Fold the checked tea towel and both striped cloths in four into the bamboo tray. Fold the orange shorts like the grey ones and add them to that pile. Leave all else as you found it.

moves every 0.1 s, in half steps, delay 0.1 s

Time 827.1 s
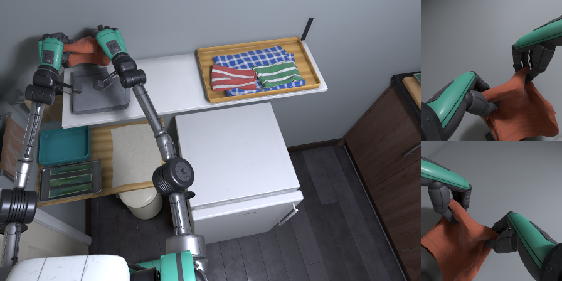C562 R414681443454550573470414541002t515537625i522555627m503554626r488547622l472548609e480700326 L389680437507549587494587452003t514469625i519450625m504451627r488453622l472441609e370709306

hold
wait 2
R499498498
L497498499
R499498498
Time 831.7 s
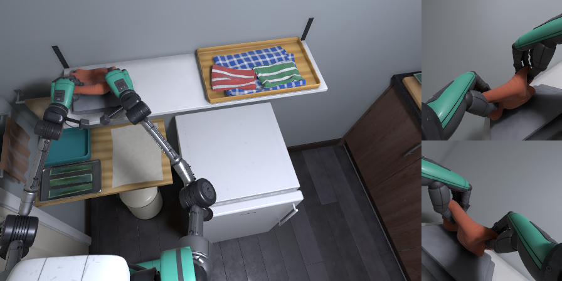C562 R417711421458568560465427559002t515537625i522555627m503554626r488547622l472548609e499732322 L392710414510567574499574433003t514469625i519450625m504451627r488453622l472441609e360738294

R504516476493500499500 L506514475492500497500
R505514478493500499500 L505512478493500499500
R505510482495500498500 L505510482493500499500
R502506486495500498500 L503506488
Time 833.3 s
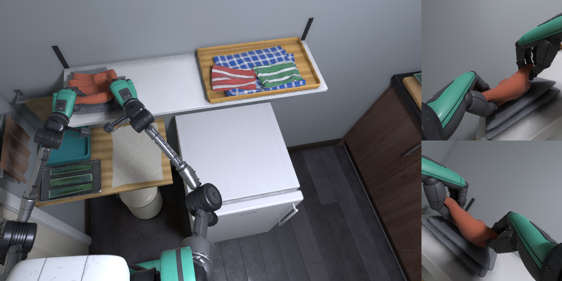C562 R421717414459573554464432564002t515537625i522555627m503553626r488547622l472548609e504737320 L394716407511572568499569427003t514469625i519450625m504451627r488453622l472441609e358742291

hold
L497500499
hold
Rl500501500 Lt503476492
Rt501515494i499491496m501499498r499506501l499506501 Lt502483495i502505498m500500497r499494501l500496501
Rt500498498i499506499m501510499r499518502l499517501 Lt501498498i502489500m500487500r500487501l500490501
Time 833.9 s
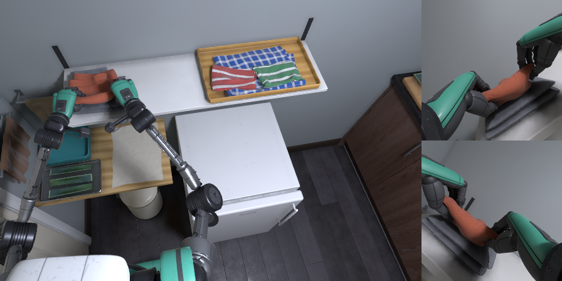C562 R422717414459573554464432564002t515537625i522555627m503553626r488547622l472549609e504737320 L394716407511572568499569427003t514469625i519450625m504451627r488453622l472441609e358742291

Rt500485499i499515499m501518500r499520500l500525500 Lt501509499i502480501m500480499r498478501l499488501
Rt499482500i499519500m501517500r500518499l501519499 Lt501512500i500479499m501483499r500480500l501490500
Rt499484500i500513499r501510498l501509499 Lt500512501i500484499m501487499r501489499l501493499
Rt500494500i500504499m500503500r501506499l501503499 Lt500506500i500494499m500494500r501494499
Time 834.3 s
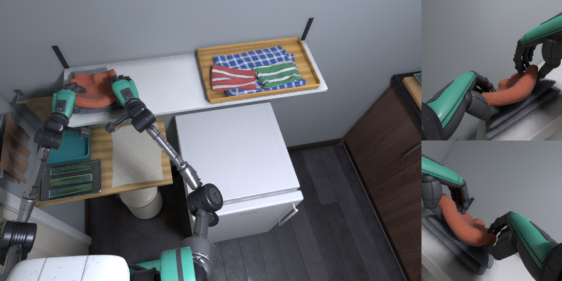C562 R422717414459573555464432564033t515524625i521572626m504571626r487569622l472573610e504737320 L393716407511572568499569427031t515477624i521430626m504432625r486431623l472428610e358742291

Rt500499500 Lt500501500
Rt500501500 Lt500499500i500501500
hold
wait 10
R503498496 L500498496
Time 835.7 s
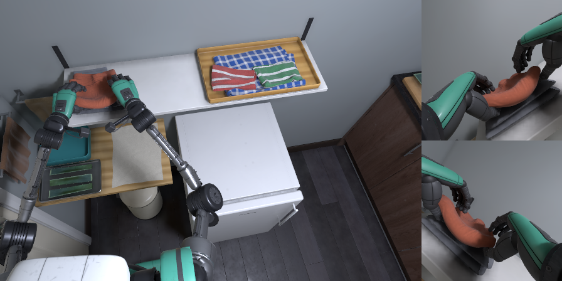C562 R422717414459573554464432564037t515521624i521573625m504572626r488573621l472574609e504737320 L393716407511572568499569427037t515479625i521428625m504427625r487427622l473425609e358742291

R509498496 L497498490
R514496493 L495498485
R517494489 L493498481
R521492488 L490494476
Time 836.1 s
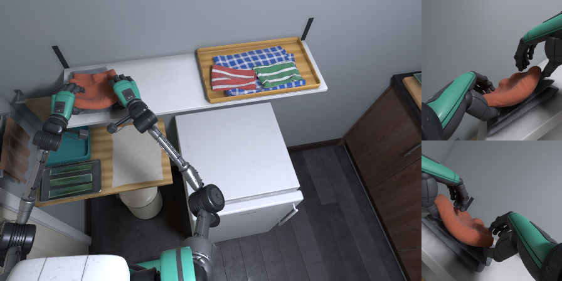C562 R424716413459573555464432564037t515521624i521573625m504572626r488573621l472574609e506737319 L393716405511572568499569427037t515479625i521428625m504427625r487427622l473425609e357743290

R524490486 L491492473
R522490485 L493490472
R518488482 L493490472
R515486481 L493488472
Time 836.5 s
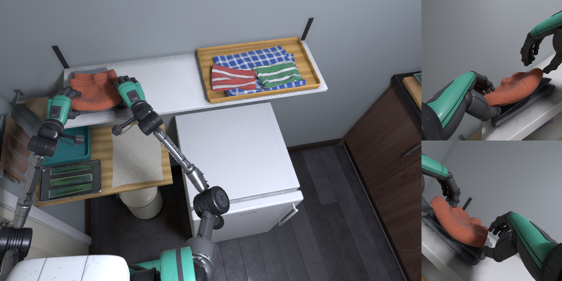C562 R429714411459573555464432564037t515521624i521573625m504572626r488573621l472574609e510738318 L391714400511572568499569428037t515479625i521428625m504427625r487427622l473425609e354745287

R515484481 L496488473
R515482480 L496484473
R514482478 L498482472
R512480479 L499478474
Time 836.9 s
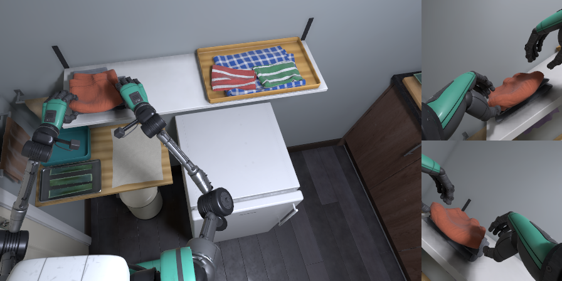C562 R432711406459573555464432564037t515521624i521573625m504572626r488573621l472574609e513738317 L390712394511572568499569427037t515479625i521428625m504427625r487427622l473425609e352746285

R510478480 L499476476
R508476480 L499476480
R506478484 L500476487
R505476487497500499500 L501474493497500499500
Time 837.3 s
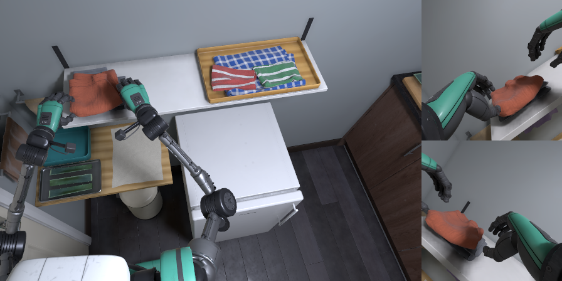C562 R434706402459573555464432564037t515521624i521573625m504572626r488573621l472574609e516737316 L390707389511572568500569427037t515479625i521428625m504427625r487427622l473425609e350745284

R504474489493500499500 L502474495495500498500
R502472490492498497500 L500474496492500497500
R501474493492500497500 L500472496492500497500
R501472493492500497500 L501468497493500499500
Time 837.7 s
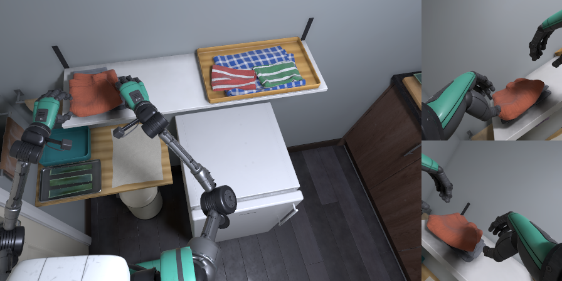C562 R434701400460576551463435567037t515521624i521573625m504572626r488573621l472574609e515734318 L390702388512575565501566425037t515479625i521428625m504427625r487427622l473425609e350742287

R501470493493500499500 L501468497493500499500
R501470493493500499500 L501466497493500499500
R502468495493500499500 L501466497493500499500
R500470496495500498500 L499470498493500499500
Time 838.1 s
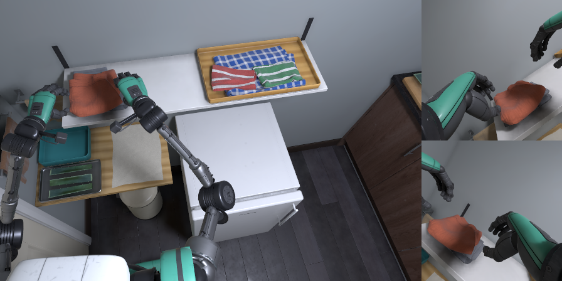C562 R435695399461579547463440571037t515521624i521573625m504572626r488573621l472574609e514729320 L390695387512578561501562421037t515479625i521428625m504427625r487427622l473425609e351736291

R501476497495500498500 L500474500495500498500
R501482497 L500480500
R500486500497500499500 L502486499497500499500
L502492499
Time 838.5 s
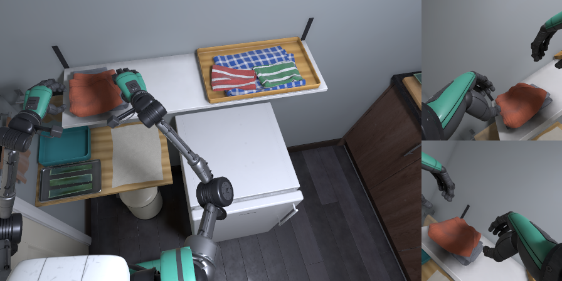C562 R435691398461581544462442572037t515521624i521573625m504572626r488573621l472574609e512725322 L390691387513580559502559419037t515479625i521428625m504427625r487427622l473425609e352731294

R500498500
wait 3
R496502495t500503500i500497500m500496499r500498500l500497500 L503504496t500496500i500502500m500503500r500503500l500503500
R493506490t500505500i500495500m500494499r500495500l500495500 L506508495t500494500i500504500m500505500r500506500l500506500
R489510486l500495500 L511512490i500504500m500506500
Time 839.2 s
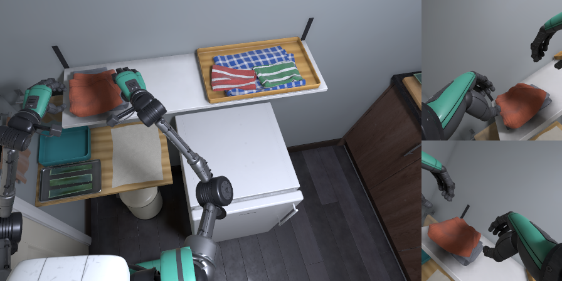C562 R435691398462581544462443573035t515521624i521572625m504571626r488572621l472574609e512724323 L391690387513580558502558419035t515478625i521428625m504428626r487427622l473425609e353731295

R485514483t500504500i500495500m500496500r500495500l500495500 L514516489t500495500i500504500m500506500r500506500l500505500
R478520477t500504500i500495500m500496500r500495500l500495500 L515522486t500495500i500504500m500506500r500506500l500505500
R477524476t500504500i500495500m500496500l500495500e504514494 L517526485i500504500m500506500r500506500l500505500
R477526476t500504500i500495500m500496500r500495500l500495500 L517528485t499496500i500504500m500506500r500506500l500504500
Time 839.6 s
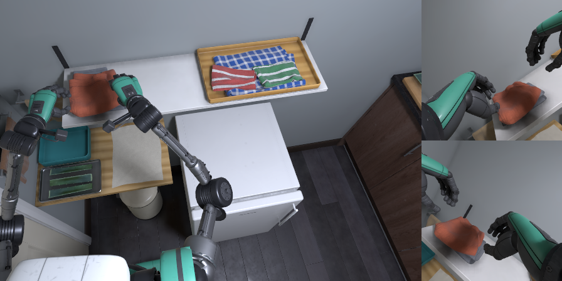C562 R431694394462581544462443573024t515527624i521566625m504565625r488566621l472567609e511727322 L393694385513580558502558419022t516472625i521433625m504435626r487435622l472433609e353734293

R480526476t500504500i500495500m500496500r500495500l500495500 L517530485t499495500i500504500m500506500r500506500l500504500
R481528478t500504500i500495500m500496500r500495500l500495500 L515530486t500495500i500504500m500505500l500504500
R482530482t500504500i500495500m500496500r500495500l500496500 L513530489t500495500i500504500l500504500e493518486
R484530485t500504500m500496500 L509530491t500496500i500504500l500504500
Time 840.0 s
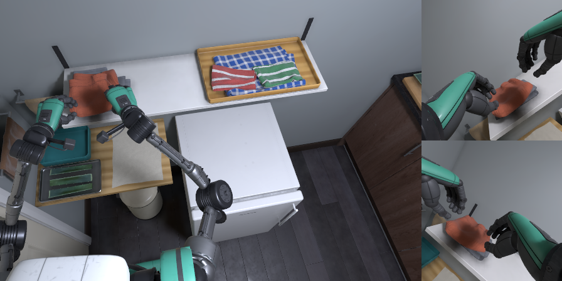C562 R427699389462581544462443573013t515532624i521559625m504560625r488560621l472561609e512730321 L397700382513580558502558419011t515466625i521438625m504443626r487442622l472438609e353738291

R488532488498500501500t500504500 L505532493i500505500
R490532489t500504499i500497499m500499500 L505532496t500497499i500501500m500501499
R492532493t501511496i500494498m500498499 L501532497t500499500i500502500m500500499
R496532495t500501500i500499500m500500501 L501532497
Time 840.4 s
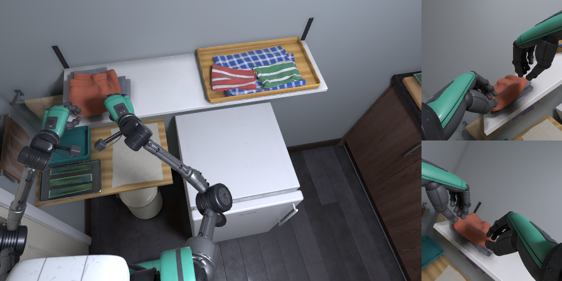C562 R424706387461581544462443573005t515536624i521556625m504556625r488557621l472559609e512734319 L398707381513580558502558419003t515462624i521443625m504444625r487443622l472442609e352742287

R496536497t500506498i500497499m500498499 L501534497t500501500m500499500
R496538497t501510497i499495498m500497499 L499534498
R496538497t500497501i500502500m500501500 L496534497
R497534499i500503501m500502501 L495530498
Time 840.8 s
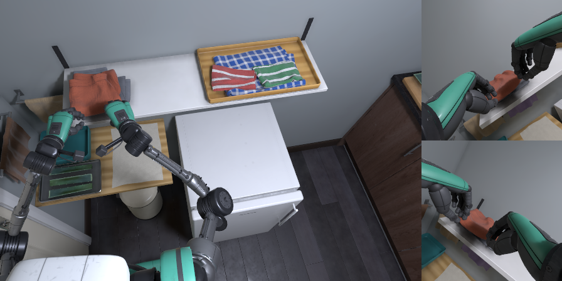C562 R423714386461581543462443573000t515543622i521553624m504554624r488557621l472559609e513739316 L398714380513580558502558419003t515462624i521444625m504444625r487443622l472442609e351746284

R499528498t500495502m500502501 L495526498
R499522498 L497520499
R500514500 L497512499
R500508500 L499506498
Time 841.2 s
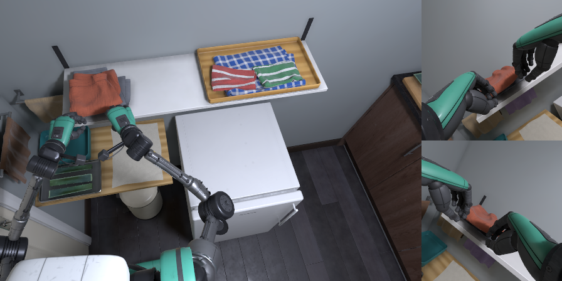C562 R423720386461581543462443573003t515538624i521556625m504556625r488557621l472559609e514742314 L397720380513580558502558419003t515462624i521444625m504444625r487443622l472442609e350749280

hold
L500500500
hold
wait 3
R499498503 L499498503
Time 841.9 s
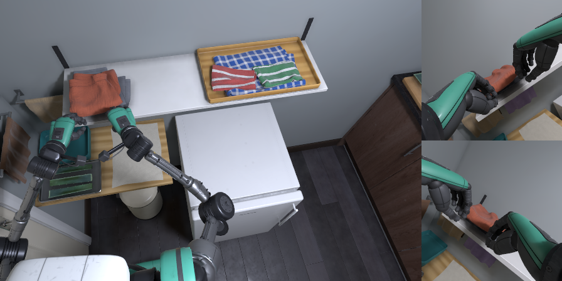C562 R423721386461581543462443573003t515538624i521556625m504556625r488557621l472559609e514742314 L397721380513580558502558419003t515462624i521444625m504444625r487443622l472442609e350750280

R499498507 L499498507
R498500510 L498500510
R498500510 L498500510
R496500511501500502500 L498500510
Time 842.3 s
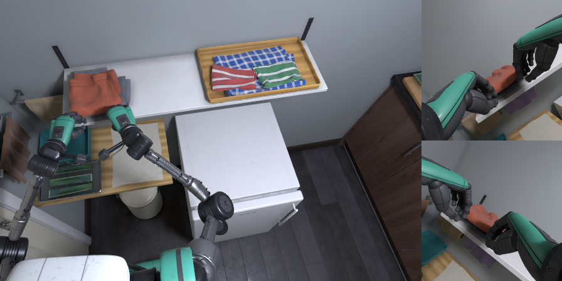C562 R422721387461581543462443573003t515538624i521556625m504556625r488557621l472559609e513742314 L397720382513580558502558419003t515462624i521444625m504444625r487443622l472442609e350749281

R496500511 L498500510
R498500510 L499498512
R499498512 L497498512
R497498512 L496498511
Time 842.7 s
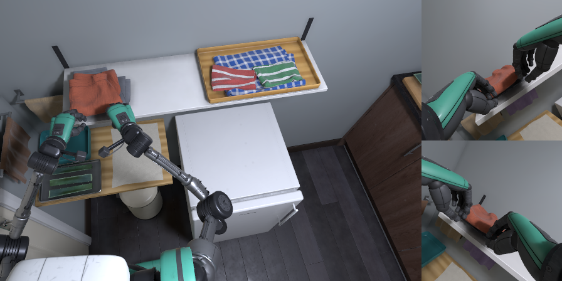C562 R422721389461581544463443573003t515538624i521556625m504556625r488557621l472559609e513742315 L397720384513580558502558419003t515462624i521444625m504444625r487443622l472442609e351749281

R496498511 L496500511
R496500511 L496500511
R498500510 L499500512
R498500510 L499498512
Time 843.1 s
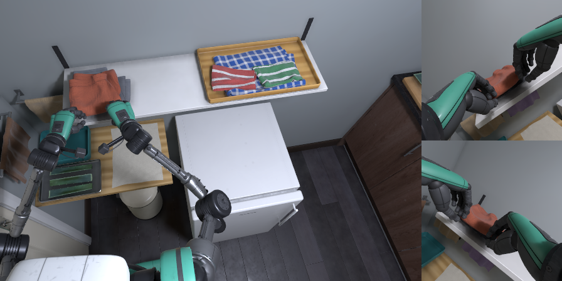C562 R421721392461581544463443573003t515538624i521556625m504556625r488557621l472559609e511741315 L396720386513580558502558419003t515462624i521444625m504444625r487443622l472442609e351748282

R499500512 L498498510
R497500512 L496500511
R496498511 L496498511
R496498511 L499498512
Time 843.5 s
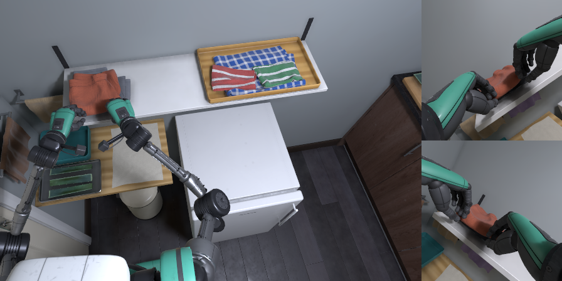C562 R421721394461581544463443573003t515538624i521556625m504556625r488557621l472559609e510740316 L395720389513580558502558419003t515462624i521444625m504444625r487443622l472442609e352747283

R496498511 L499500512
R499500512 L499500512
R499500512 L496500511
R498500510 L496500511
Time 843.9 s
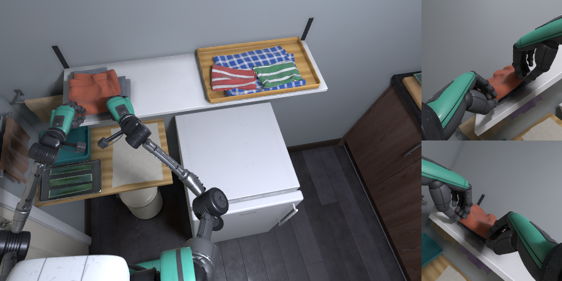C562 R420721397461581544463443573003t515538624i521556625m504556625r488557621l472559609e509740317 L395720391513580558502558419003t515462624i521444625m504444625r487443622l472442609e352746285

R496500511 L496498511
R497500512 L497498512
R497498512 L497500512
R498498510 L499500512
